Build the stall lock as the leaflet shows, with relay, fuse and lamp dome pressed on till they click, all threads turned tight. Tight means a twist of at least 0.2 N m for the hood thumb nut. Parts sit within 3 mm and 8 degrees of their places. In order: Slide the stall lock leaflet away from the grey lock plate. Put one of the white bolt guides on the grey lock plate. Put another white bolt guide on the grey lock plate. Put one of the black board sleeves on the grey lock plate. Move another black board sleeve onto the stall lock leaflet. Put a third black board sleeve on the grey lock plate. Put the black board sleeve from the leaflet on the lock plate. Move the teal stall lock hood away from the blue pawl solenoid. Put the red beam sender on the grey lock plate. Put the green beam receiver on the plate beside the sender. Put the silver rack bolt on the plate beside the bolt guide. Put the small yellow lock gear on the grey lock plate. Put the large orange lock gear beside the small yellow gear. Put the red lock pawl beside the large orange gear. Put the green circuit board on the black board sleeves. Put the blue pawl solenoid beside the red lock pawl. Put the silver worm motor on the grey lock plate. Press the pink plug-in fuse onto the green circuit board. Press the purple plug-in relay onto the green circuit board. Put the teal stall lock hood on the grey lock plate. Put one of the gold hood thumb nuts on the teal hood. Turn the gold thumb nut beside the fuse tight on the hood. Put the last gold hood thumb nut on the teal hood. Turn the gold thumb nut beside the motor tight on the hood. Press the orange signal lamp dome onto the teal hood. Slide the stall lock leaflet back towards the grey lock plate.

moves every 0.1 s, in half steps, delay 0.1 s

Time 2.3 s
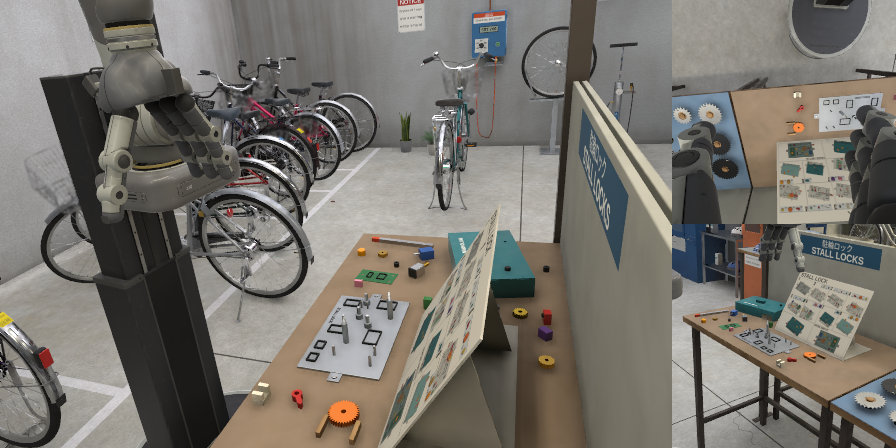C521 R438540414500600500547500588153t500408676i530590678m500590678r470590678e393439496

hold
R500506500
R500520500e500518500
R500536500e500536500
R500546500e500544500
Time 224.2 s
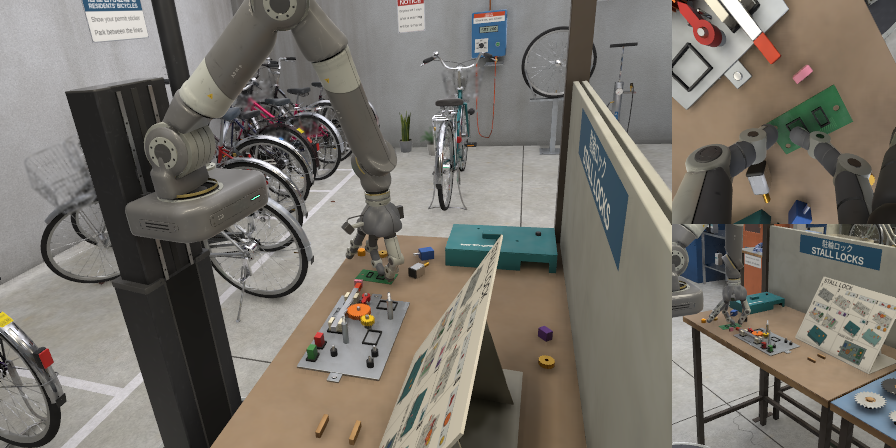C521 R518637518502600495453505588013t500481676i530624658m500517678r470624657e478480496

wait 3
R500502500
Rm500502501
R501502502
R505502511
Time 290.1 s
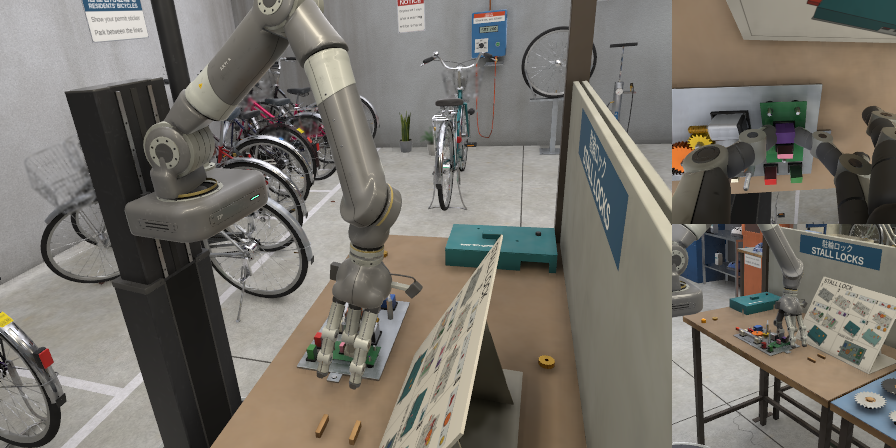C521 R499634442485599501460495409014t500482674i530596676m500519677r470597676e481485492

R500530500
R500532500
hold
R499528498
R499520498
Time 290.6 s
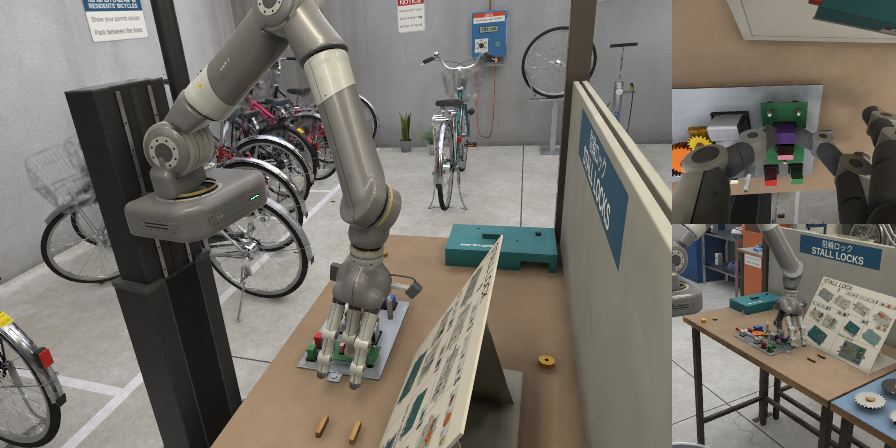C521 R499634443485599501460495409014t500482673i530596676m500519677r470597676e482485492

R499512498
R500506500
R500502500
hold
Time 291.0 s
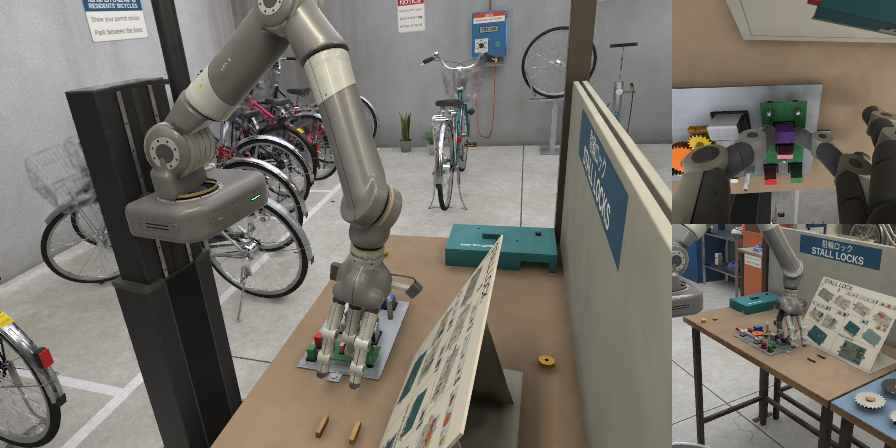C521 R499634442485599501460494409015t500481674i530596676m500519677r470597676e481485493

hold
R500500500
R500498500
R500496500
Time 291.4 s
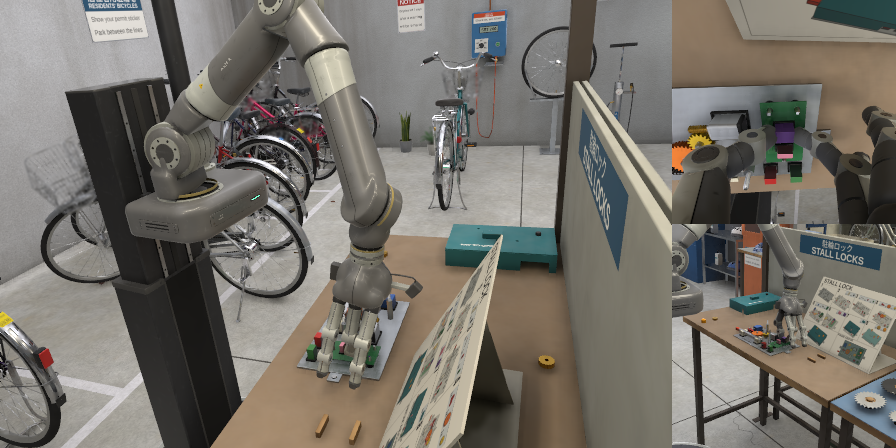C521 R499633442485599501460495409015t500481674i530596676m500519677r470597676e481485493

R500494500
R500494500
hold
hold
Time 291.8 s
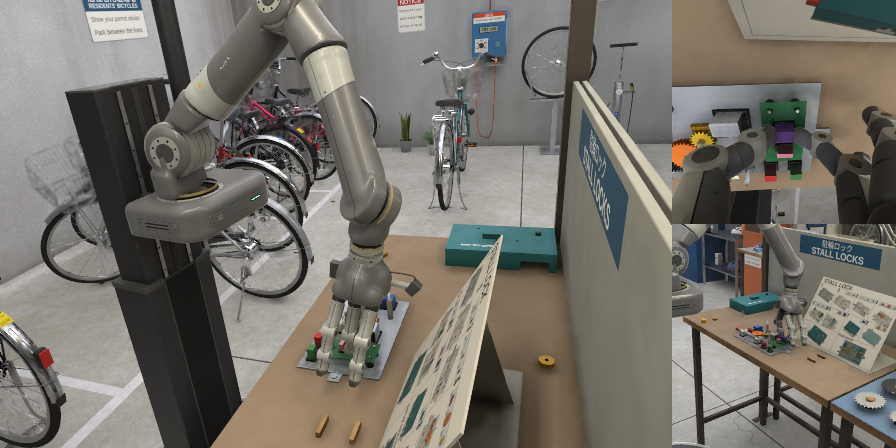C521 R498632442485599501460495409015t500481674i530596676m500519677r470597676e481484493

hold
R500504500
R500506500
hold
R500502500
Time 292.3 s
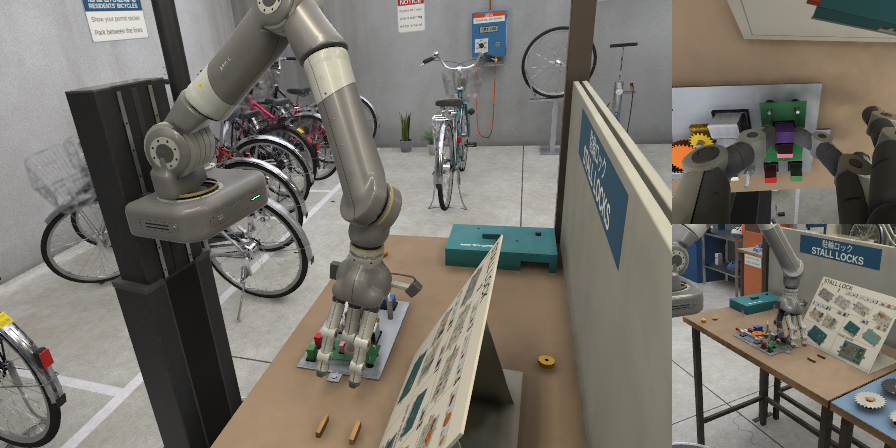C521 R498633443485599501460495409015t500481674i530596676m500519677r470597676e481485493

R500502500
hold
hold
hold
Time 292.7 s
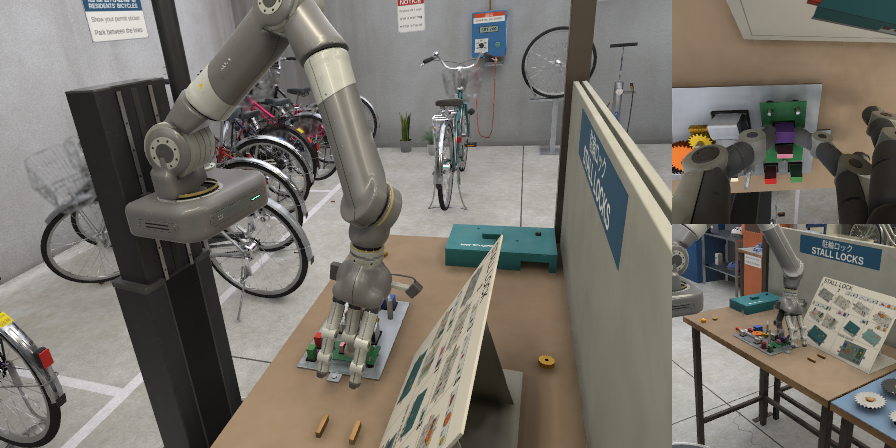C521 R499633442485599501460495409015t500481674i530596676m500519677r470597676e481485493

Rt500517493m500472487
Rt500499500m500499500
Rt500499500m500501500
Rt500498500m500502500
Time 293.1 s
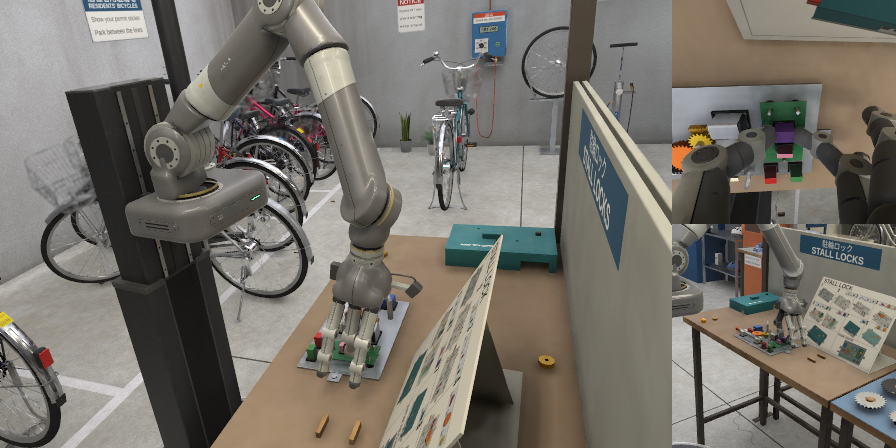C521 R499633442485599501460495409018t500479674i530596676m500520678r470597676e481485493

Rt500497500m500503500
Rt500493500i500508496m500507500r500508496
Rt500490501i500517490m500508500r500516491
Rt500494501i500521487m500505500r500516490
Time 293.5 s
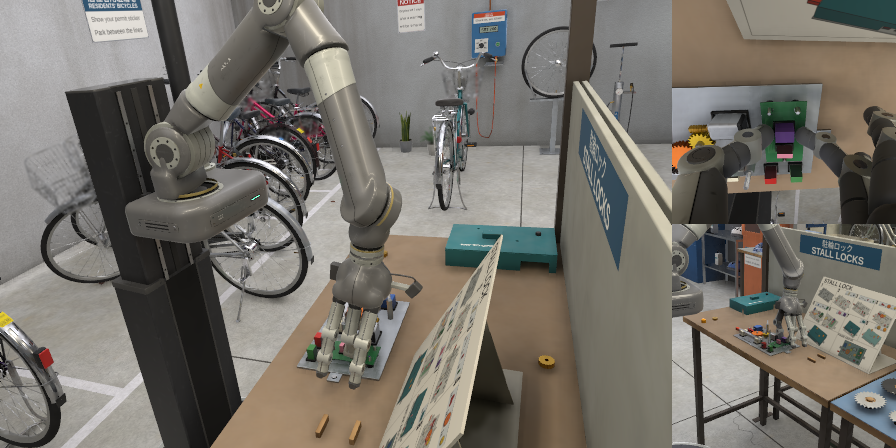C521 R499633442485599501460495409027t500475674i530599675m500525678r470601674e481485493

Ri500519487r500512492
Rt500499501i500513490r500506495
Ri500508493r500507495
R500498500r500511490
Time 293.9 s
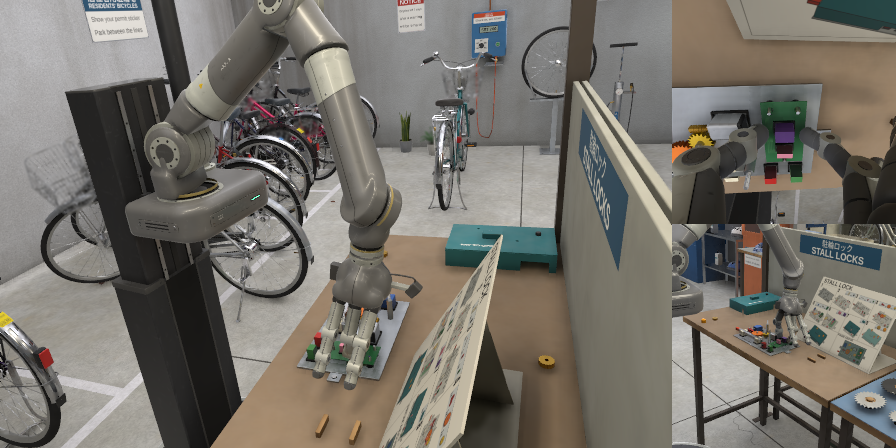C521 R498633442485599501460495409035t500470676i530621660m500528678r470614666e481485493

R500494500r500512490
R500488500
R500476500i500501499r500505496
R501462502r500502498
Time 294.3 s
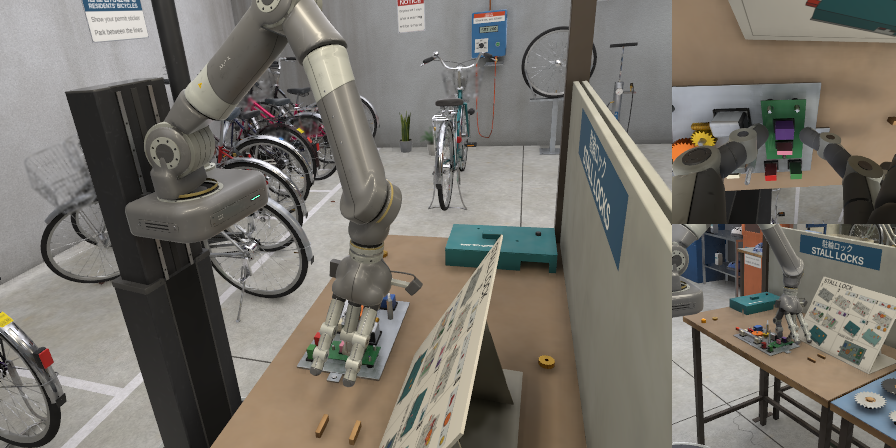C521 R499631443485599501460495409036t500470676i530624657m500528678r470624658e481484493

R515458516
R538466540r500501499
R562476562501500497500
R575484575501498497500
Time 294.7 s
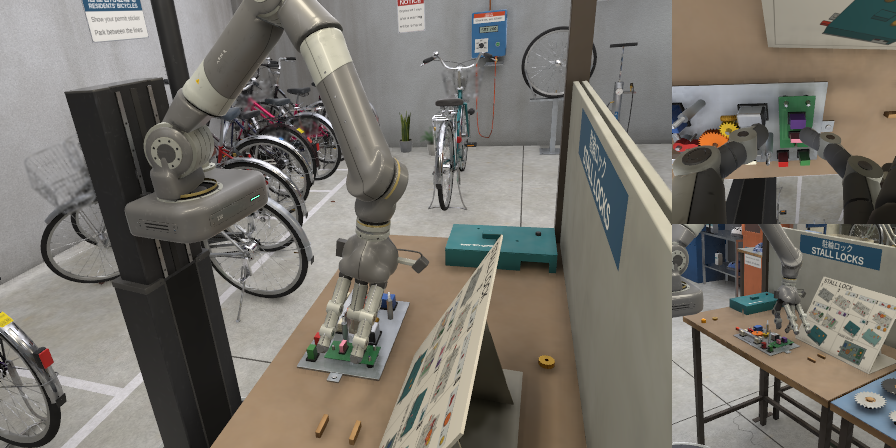C521 R504623448486599501460495409036t500470676i530625657m500528678r470624657e478479498

R580486579501498497500
R583490580500498496500
R581492581500498496500
R579492582501498497500
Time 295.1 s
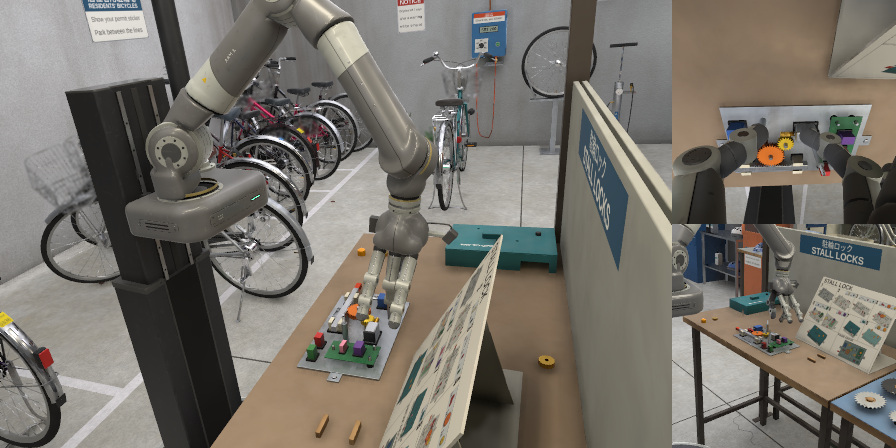C521 R522621466488599500461496408036t500470676i530625657m500528678r470625657e479479509

R581494581500498496500
R582496583501498494500
R582496583501498494500
R581496581500498496500
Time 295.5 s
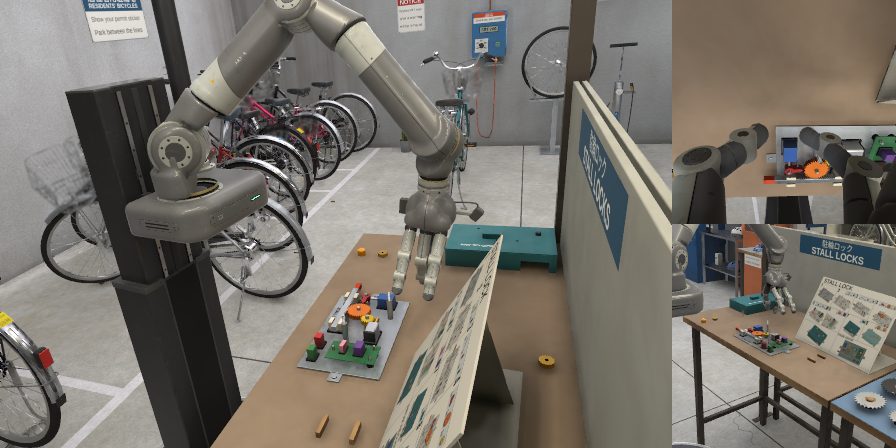C521 R540619484491600500462497408036t500470676i530625657m500528678r470625657e483483520

R581496581500498496500
R581496581501498494500
R581496581501498494500
R581496581
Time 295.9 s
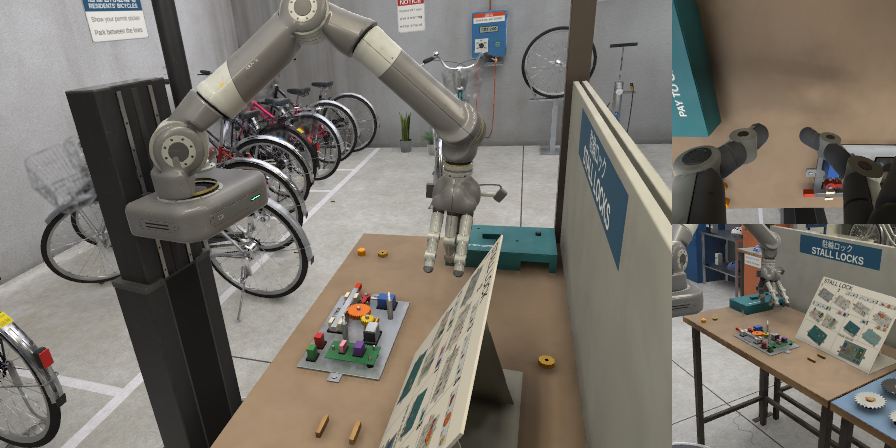C521 R558618502494600500463498407036t500470676i530625657m500528678r470625657e487489528

R581496581500498496500
R581498581501496494500
R580496579501498494500
R580496579501498494500
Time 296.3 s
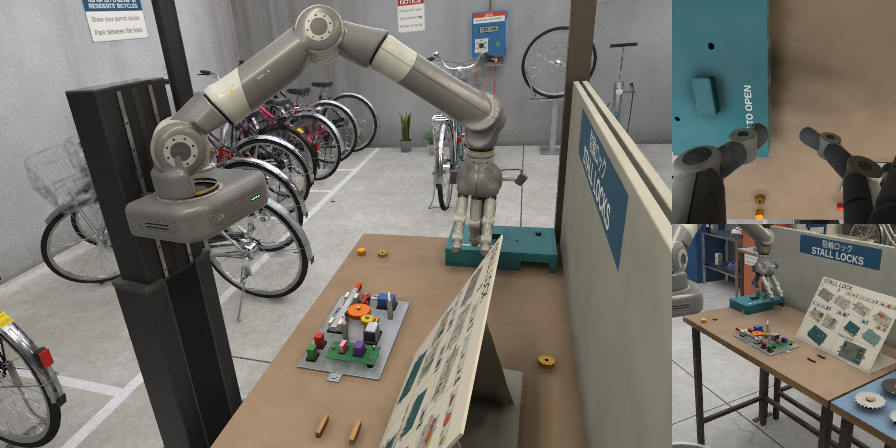C521 R576618521496600500465498406036t500470676i530625657m500528678r470625657e492499535

R574498574501498494500
R563500564501498494500
R548506545
R529516526
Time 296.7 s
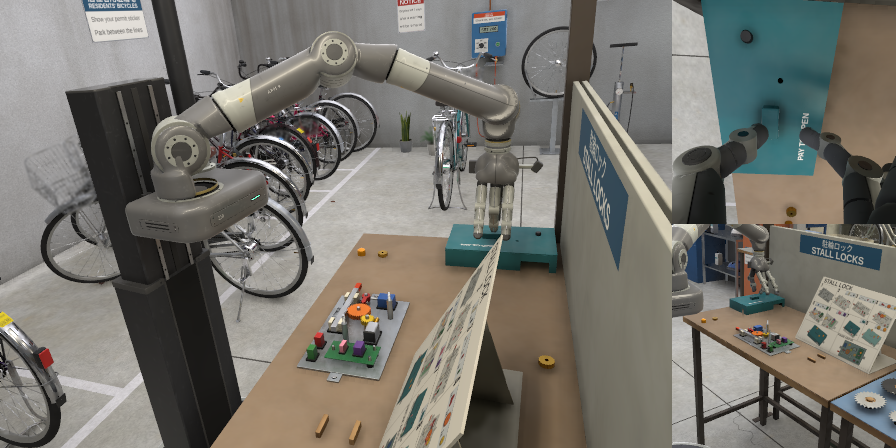C521 R591617536499600500466499406036t500470676i530625657m500528678r470625657e498513539

R514518510
hold
R500500500
hold
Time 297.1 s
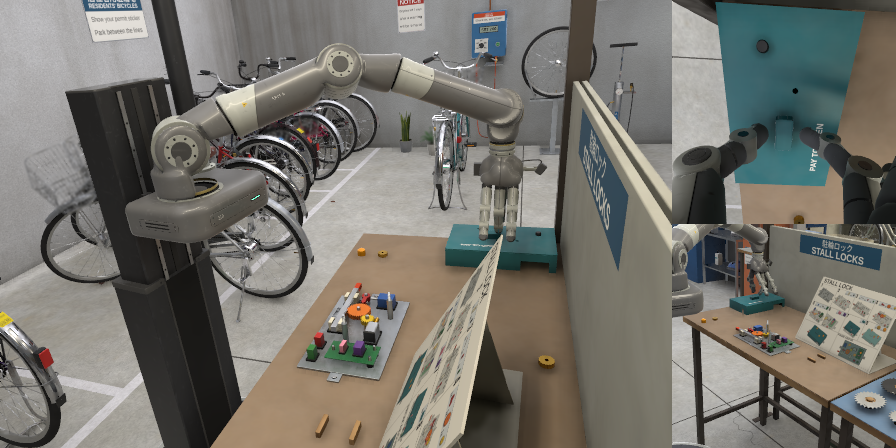C521 R594620539499600500466500406036t500470676i530625657m500528678r470625657e500520540

hold
R501508497
R500516496
R501522497
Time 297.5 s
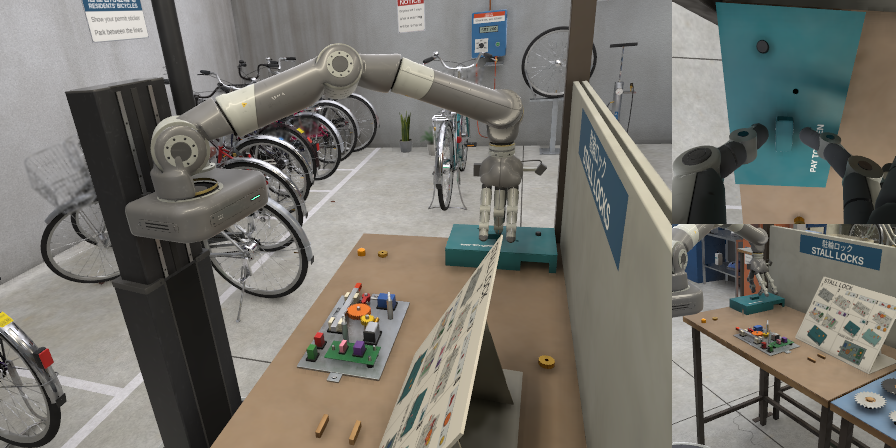C521 R594621539500600500466500406036t500470676i530625657m500528678r470625657e500520539

R500520500
R500518500
R499516498
hold
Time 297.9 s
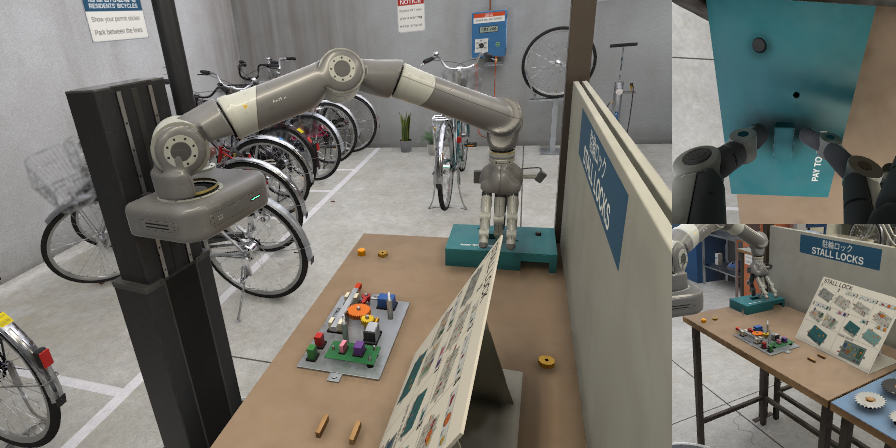C521 R594625538500600500466500406036t500470676i530625657m500528678r470625657e501522539

R500502500
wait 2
Rt500504500m500496500
Rt500505500m500495500
Rt500505500
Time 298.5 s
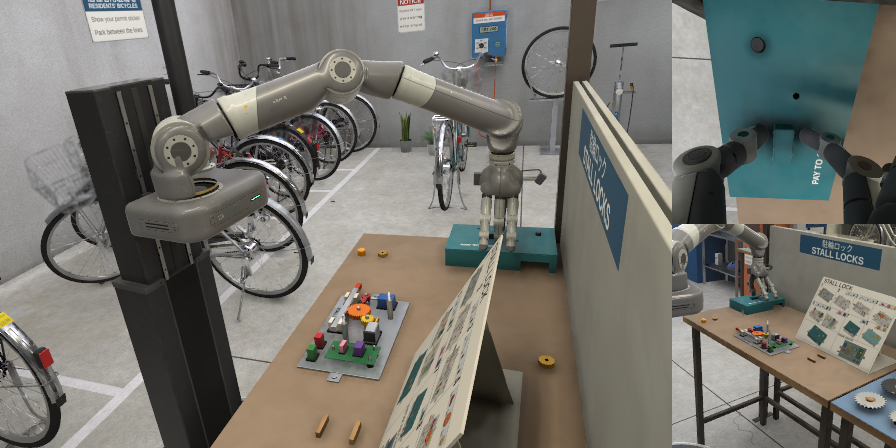C521 R594626538500600500466500406036t500470676i530625657m500528678r470625657e501523539

Rt500505500m500495500
Rt500505500m500495500
Rt500505500m500495500
Rt500501500m500495500
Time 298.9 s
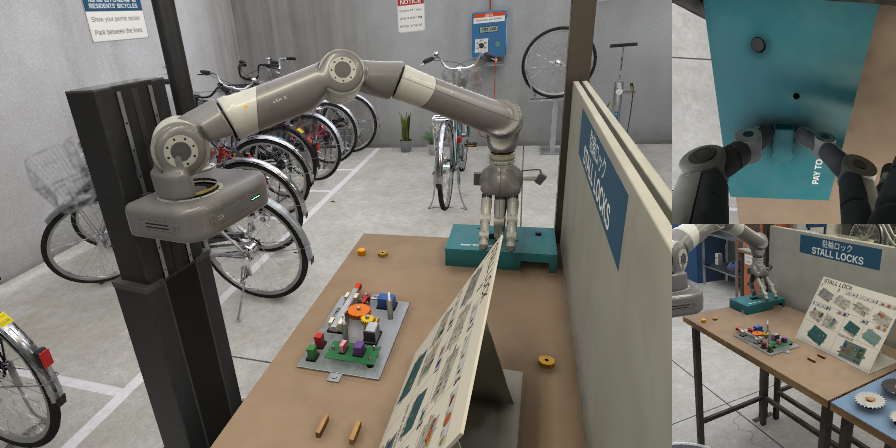C521 R594626538500600500466500406023t500476676i530625657m500522678r470625657e501523539

Rt500506498i500498502m500490497r500498502
Rt500513495i500494505m500480492r500494505
Rt500519492i500493506m500472487r500493506
Ri500492506r500493506
Rt500520492i500492506m500472487r500492506
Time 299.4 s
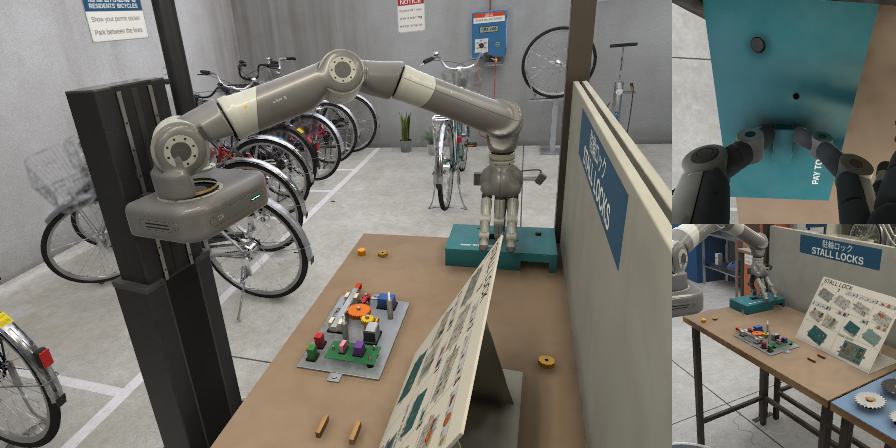C521 R594626538500600500466500406018t500478676i530620661m500519678r470620661e501523539

R500494500i500492506r500492506
R500472500i500492505r500492506
R496448498499502498500i500492505r500492505
R477438484499510498500t500519493i500492505
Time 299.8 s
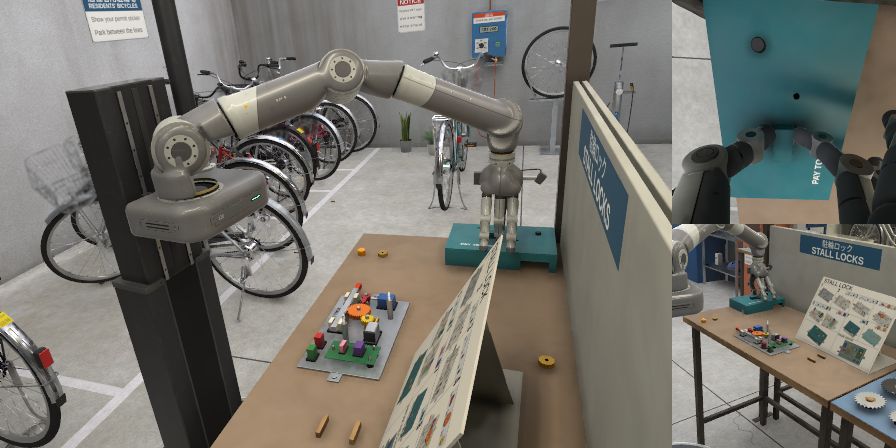C521 R594625538500600500466500406018t500479675i530611667m500519678r470611668e501522539

R455442467500520500500i500492505r500497502
R434452450501532502500i500492505r500496502
R417464437501538502500i500492504r500496502
R408474431498542501500r500498501
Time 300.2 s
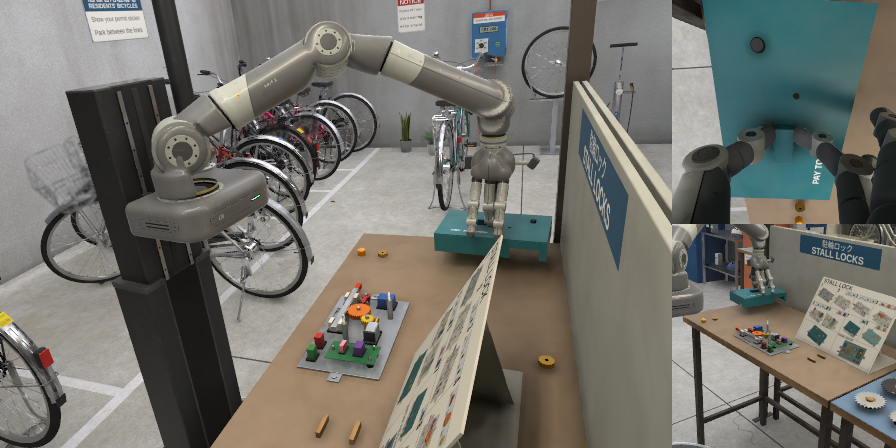C521 R587614533500600500456500410018t500479676i530603673m500519678r470606671e494505540

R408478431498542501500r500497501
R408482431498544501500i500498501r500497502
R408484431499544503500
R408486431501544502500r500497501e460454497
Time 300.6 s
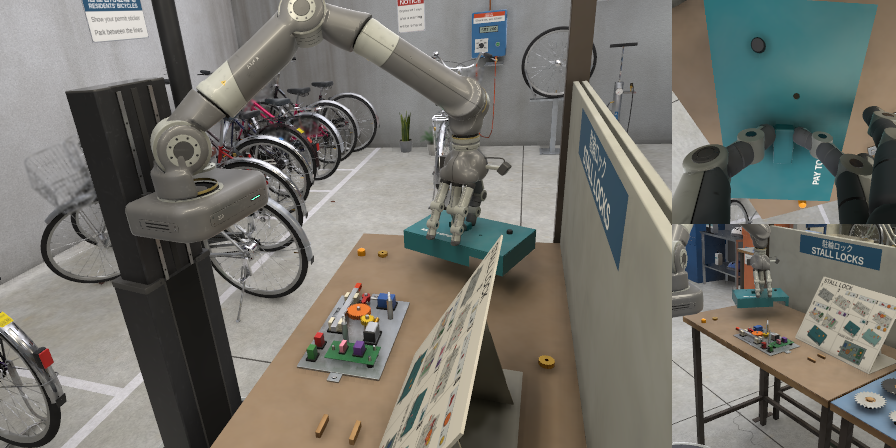C521 R565609516501600500427501432018t500479676i530596676m500519678r470601674e483488540

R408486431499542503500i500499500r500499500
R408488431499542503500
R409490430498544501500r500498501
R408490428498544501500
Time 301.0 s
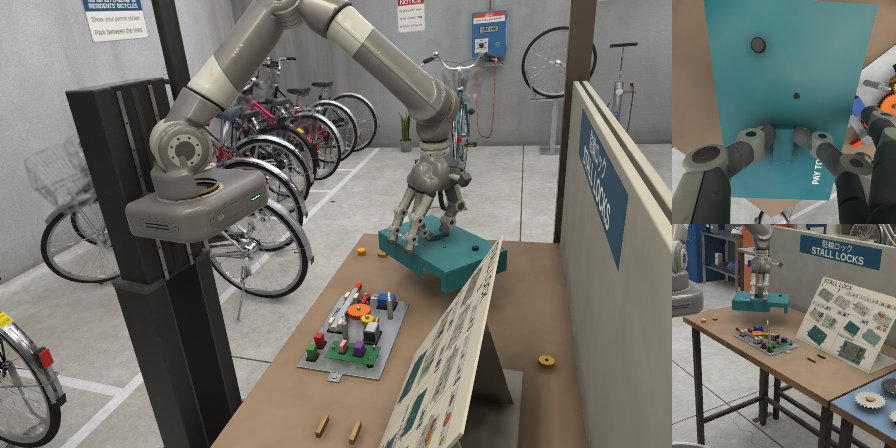C521 R545606501500600500409501460018t500479676i530594676m500519678r470598675e474478538

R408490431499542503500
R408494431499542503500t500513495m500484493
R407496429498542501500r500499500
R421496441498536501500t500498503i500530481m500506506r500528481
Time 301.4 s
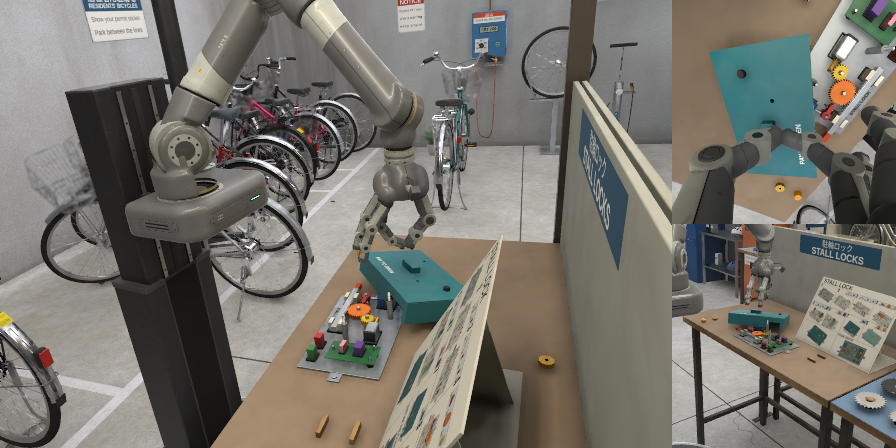C521 R524604486501600500400501492000t500488673i530594676m500505672r470596676e467471534

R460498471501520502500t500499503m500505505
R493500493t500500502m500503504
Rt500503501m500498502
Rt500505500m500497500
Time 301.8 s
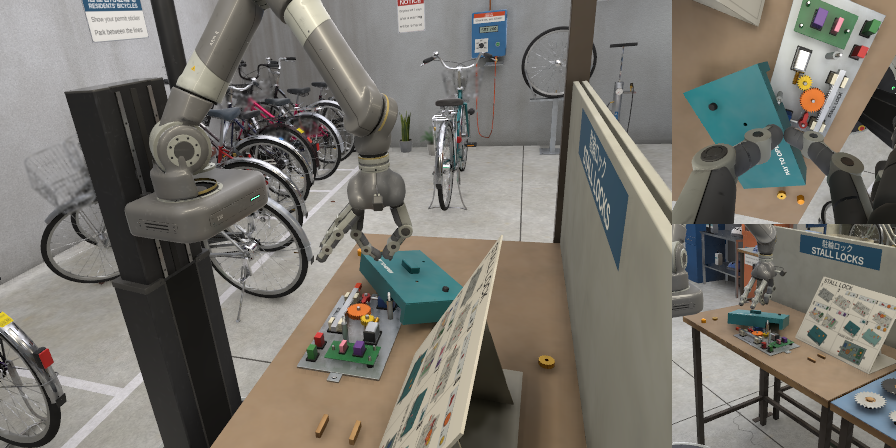C521 R514604478501600501400501509000t500487676i530622659m500510678r470622659e464468531

Rt500506498i500499500m500491496r500499501
R504502502500498500500t500508496i500497503m500488494r500497503
R519508519500490504500t500500498i500498502m500496497r500498502
R537516535500480512500t500488500i500501499m500511500r500501500
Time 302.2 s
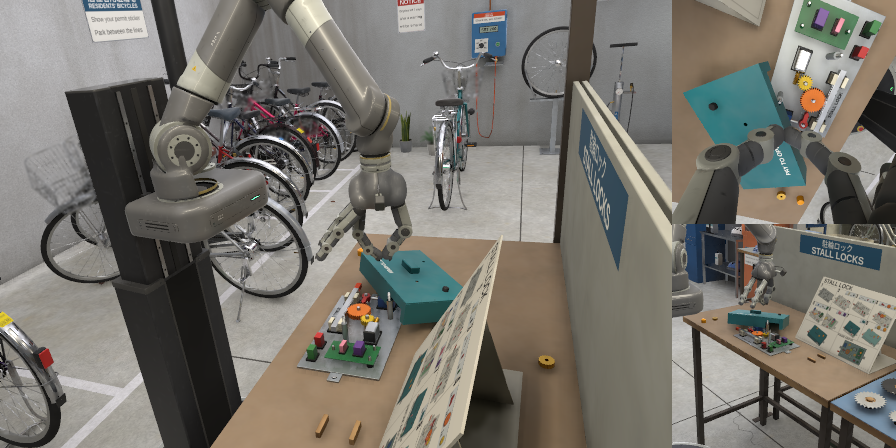C521 R515604478500600500400500508000t500489676i530623658m500508678r470623658e464468531

R557526551499470517500t500481500i500502498m500520500r500503498
R568532561499464520500t500482501i500504496m500519501
R566530562496464519500m500513501
R556528554496468517500
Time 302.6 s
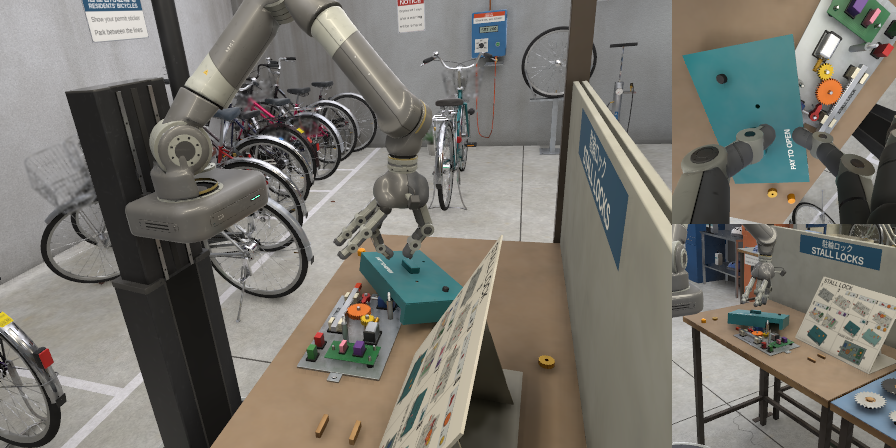C521 R525609488488599499402488487025t500475676i530621660m500523678r470624658e474478537

R536530534498480508500
R517530515499490503500
R505516504
hold
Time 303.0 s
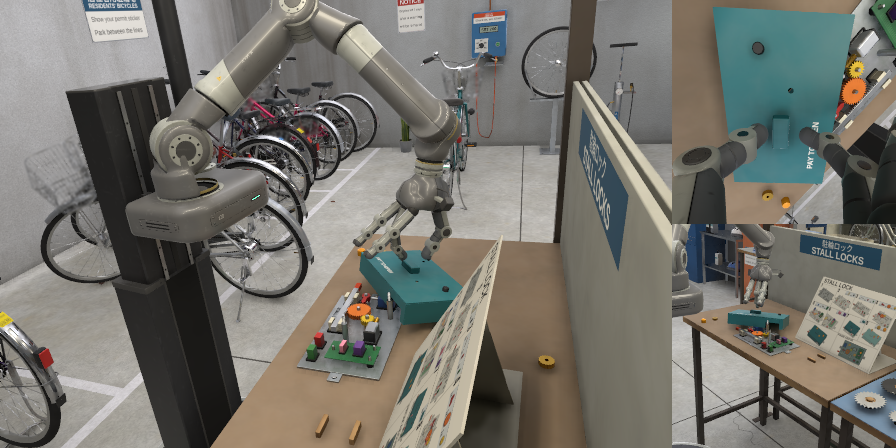C521 R534616497480598494406479472036t500469676i530621660m500528678r470625657e482487542

hold
hold
R499512498
R496526498
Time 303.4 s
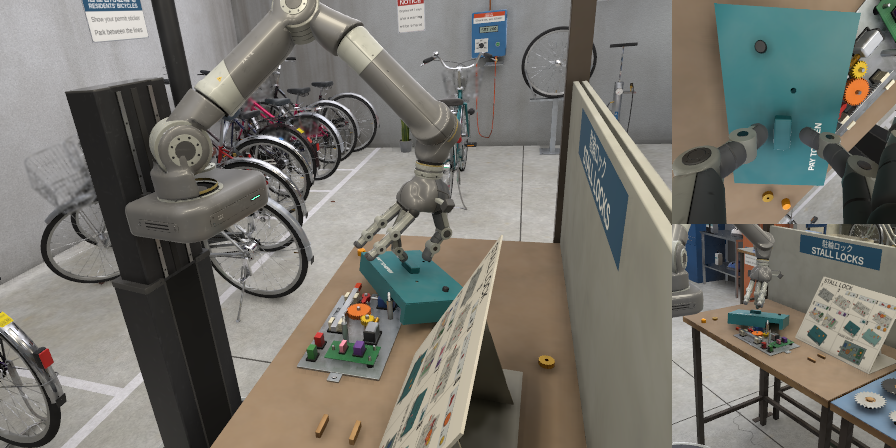C521 R534616497480598494406480471036t500469676i530621660m500528678r470625657e482487542

R493528497
R495520496
R496514498
R497510499
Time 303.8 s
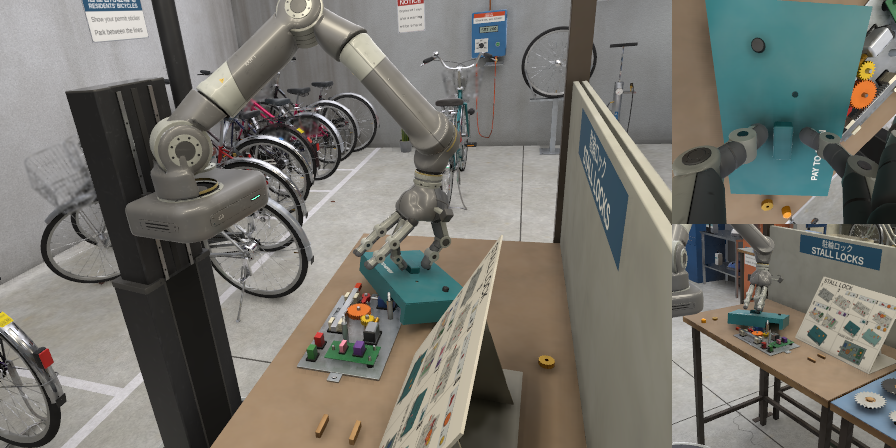C521 R533621496480598494406480471036t500469676i530621660m500528678r470625657e484490542

R498506501
hold
hold
hold
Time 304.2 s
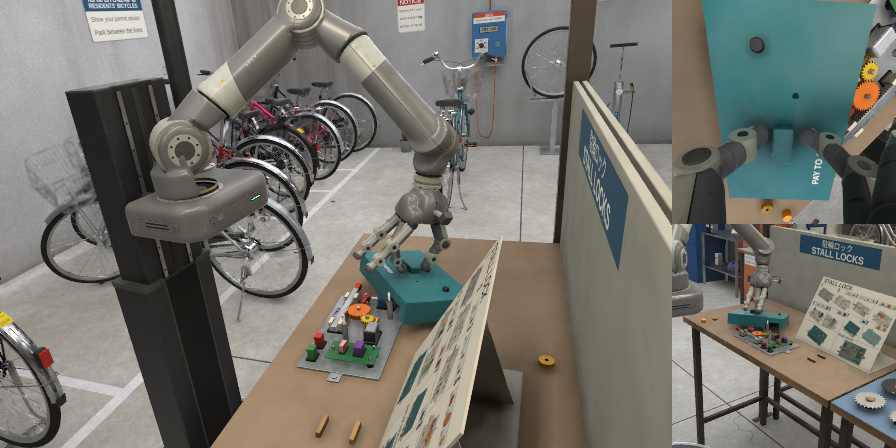C521 R533623496481598494406480471036t500469676i530621660m500528678r470625657e484490542

Rt500505500i500504497m500495500
hold
R497500499t500505500m500494500
Rt500505500m500494500
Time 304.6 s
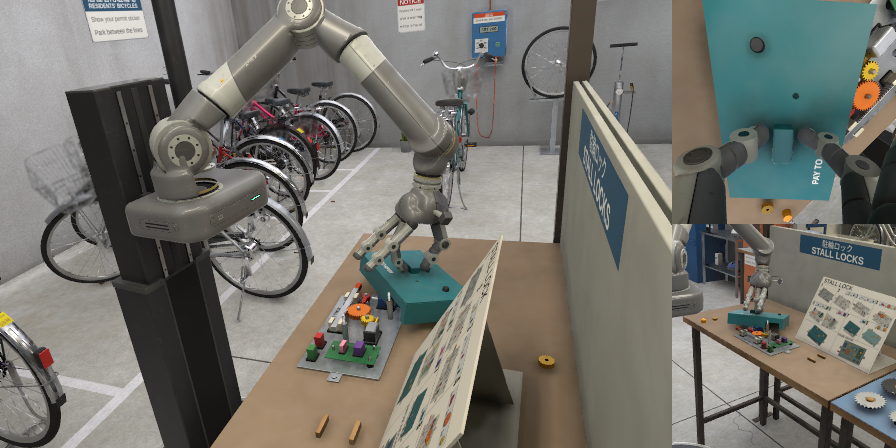C521 R533623496481598494406480471031t500471676i530623658m500525678r470625657e484490542

Rt500505500m500495500
Rt500505500m500494500
Rt500501500m500499500
Rt500507497i500497502m500488495r500497502
Rt500514494i500493506m500478490r500493506
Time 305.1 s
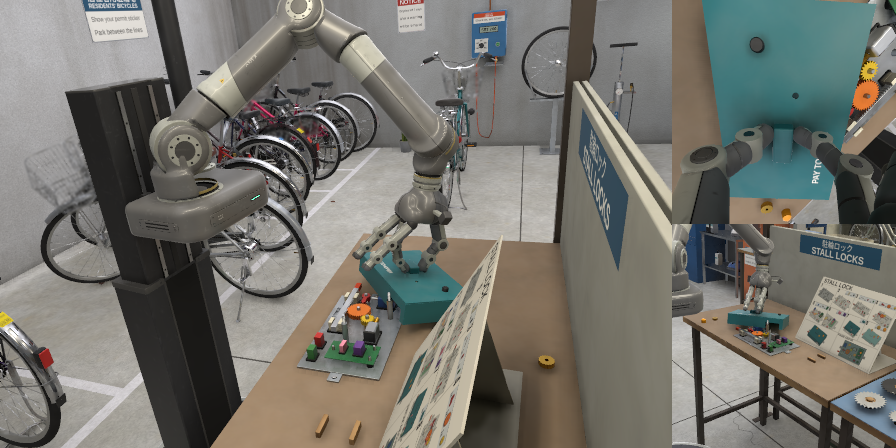C521 R533622496481598494406480471022t500476676i530624657m500520679r470624657e484490542

Rt500519492i500493506m500471486r500493506
Ri500492506r500492506
Ri500492506r500492506
Ri500492506m500472487r500492506
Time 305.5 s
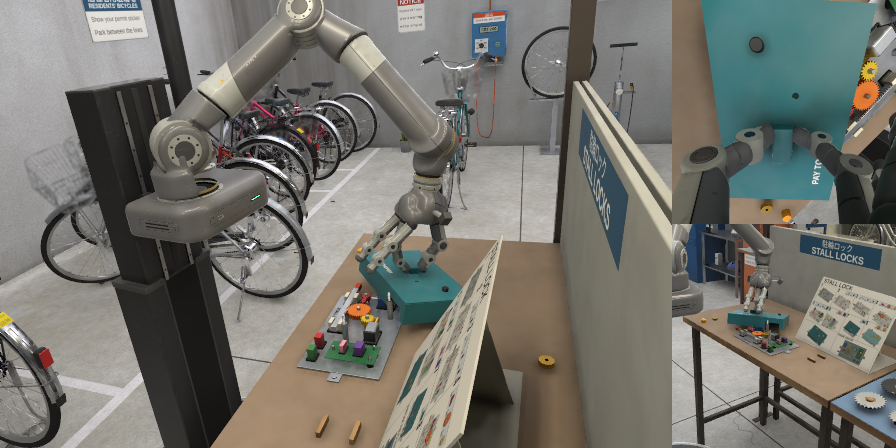C521 R533623496481598494406480471018t500477675i530617663m500519678r470617663e484490542

Ri500492505r500492505
Ri500492505r500492505
Ri500492505r500492505
Ri500492505r500492505
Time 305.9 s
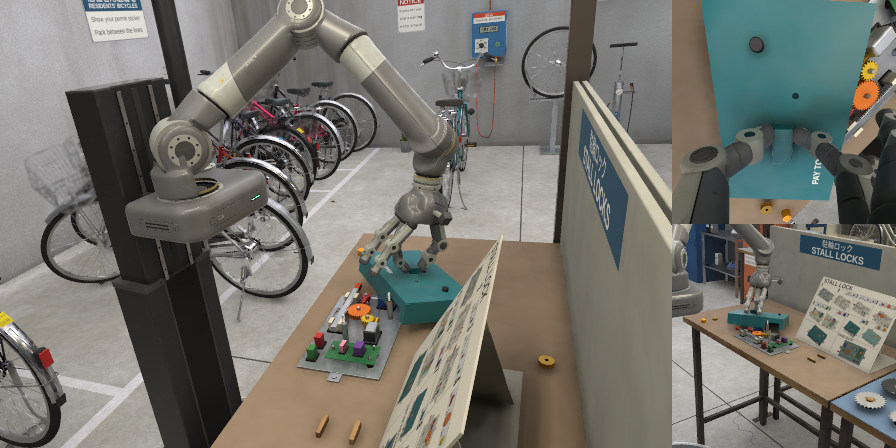C521 R533623496481598494406480471018t500477675i530606671m500519678r470606670e484490542

R502498499i500493504r500492504
R502496499
R503494501
R504490502i500498500r500496501
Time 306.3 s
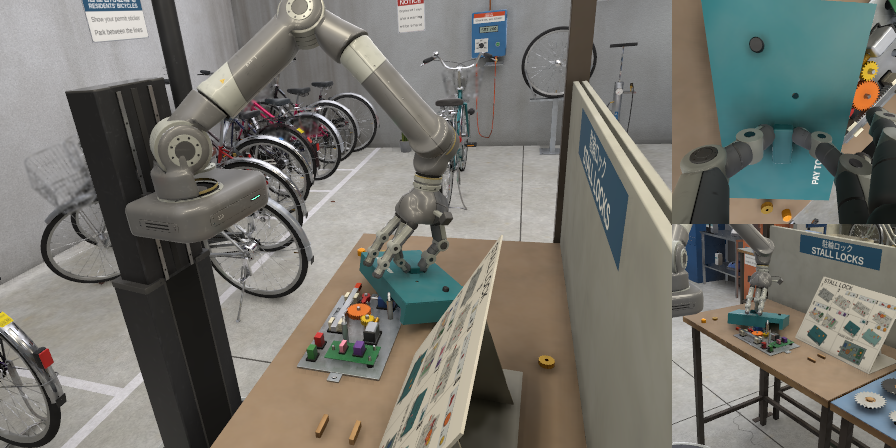C521 R533623496480598494406480471018t500477675i530599675m500518678r470598675e484490542

R507488503
R506490501i500498501r500498501
R503492501i500498501
hold
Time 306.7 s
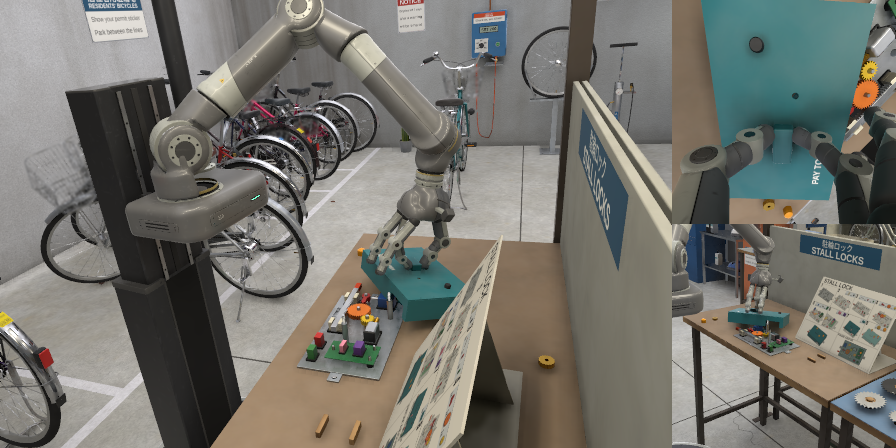C521 R534621497481598494406480471018t500477675i530597675m500518678r470595676e484490542

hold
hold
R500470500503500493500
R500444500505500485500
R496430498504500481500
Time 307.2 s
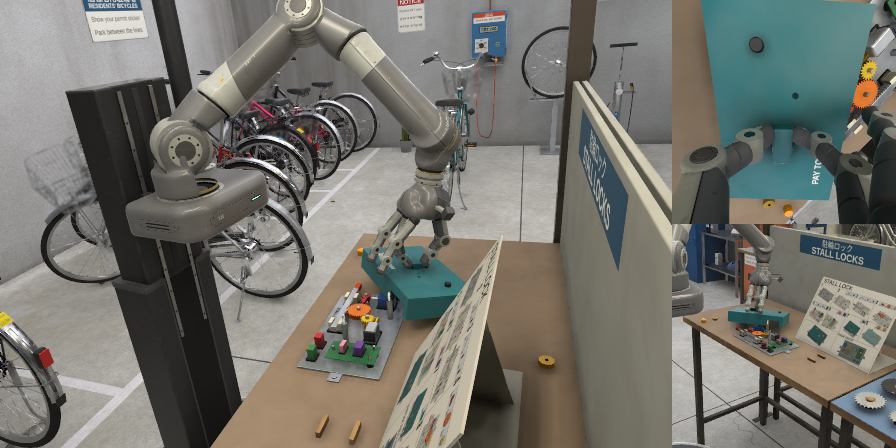C521 R534620497481598494406480471018t500477675i530595676m500518678r470595676e482488542

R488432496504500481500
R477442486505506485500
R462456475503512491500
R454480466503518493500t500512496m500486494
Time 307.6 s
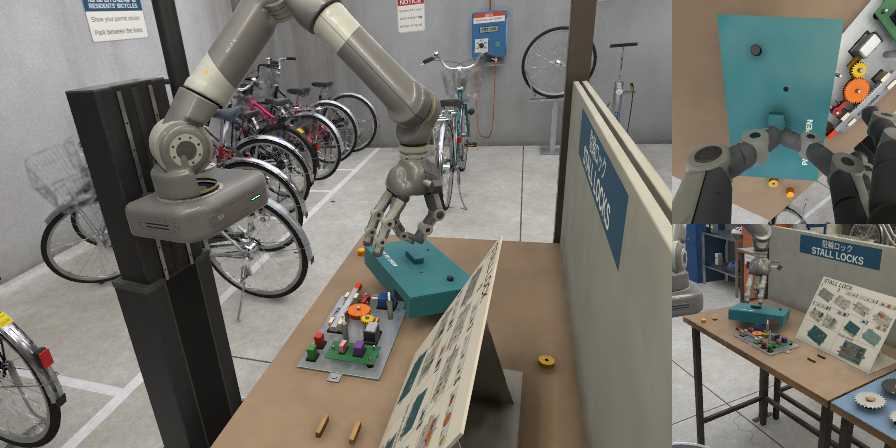C521 R532605495496600498404496472000t500486672i530595676m500504672r470595676e469474538

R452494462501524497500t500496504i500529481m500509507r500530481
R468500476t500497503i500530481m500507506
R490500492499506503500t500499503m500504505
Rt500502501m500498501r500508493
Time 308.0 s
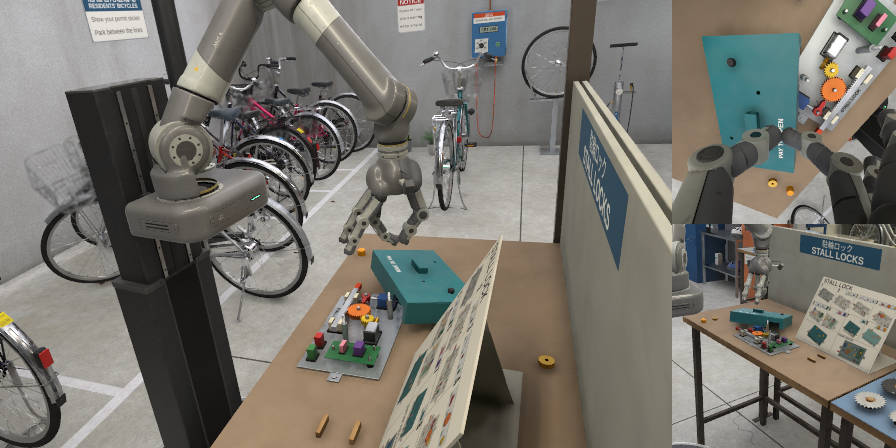C521 R523602489500600500401500485001t500484675i530616664m500509677r470617664e464469535

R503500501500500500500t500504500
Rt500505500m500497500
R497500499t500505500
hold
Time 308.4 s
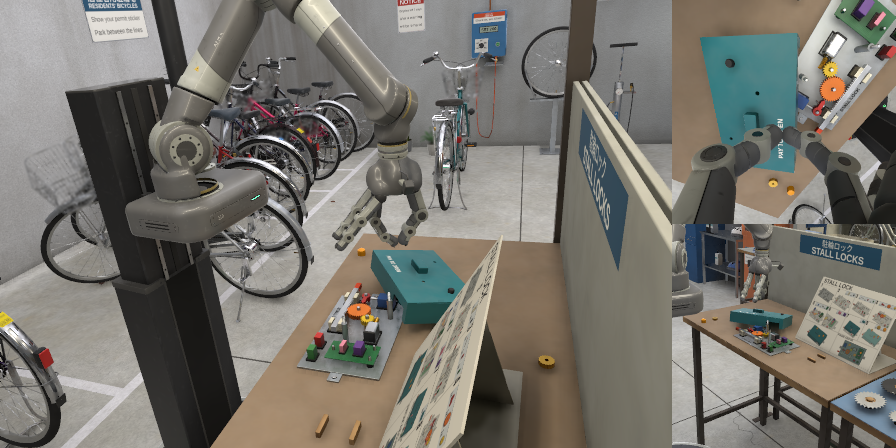C521 R523602489499600500401499486000t500486676i530624657m500508678r470622659e464469535

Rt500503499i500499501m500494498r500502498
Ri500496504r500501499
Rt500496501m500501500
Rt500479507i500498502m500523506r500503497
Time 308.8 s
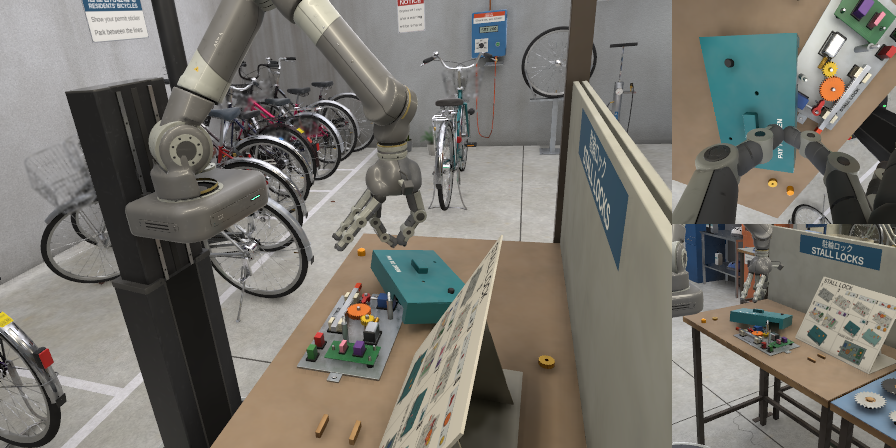C521 R523602489499600500401499486000t500488676i530624658m500507679r470621661e464469535

Rt500450508i500502498m500552507r500505496
Rt500432501i500504496m500563503
Rt500442496m500561494
Ri500505496
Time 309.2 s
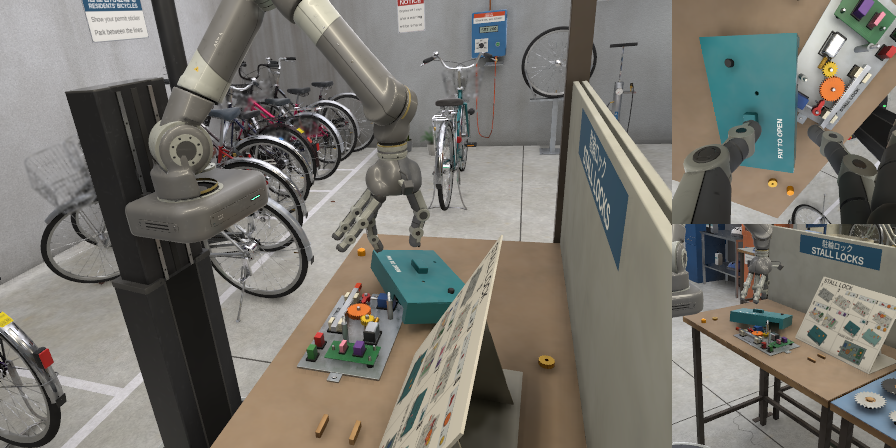C521 R523602489499600500401499486079t500449685i530621660m500551686r470623659e464469535

Rt500480494i500503497m500522494
Rt500488495i500504496
Rt500493497i500501499m500501499
R503502501t500506498i500501499m500490500
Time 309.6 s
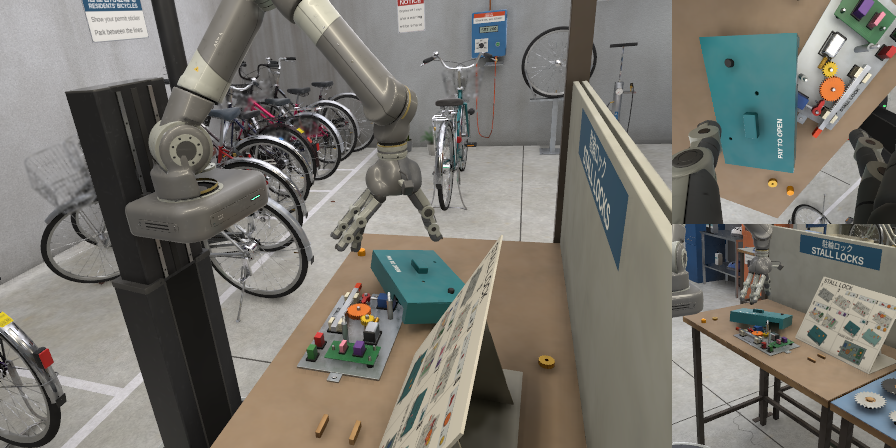C521 R523602489499600500401499486153t500412678i530624658m500590679r470625657e464469535

R506506501499500503500t500510499m500488500
R508508505m500490499
R510510505500498504500t500508499m500491499
R512514507500498507500t500507499m500490499
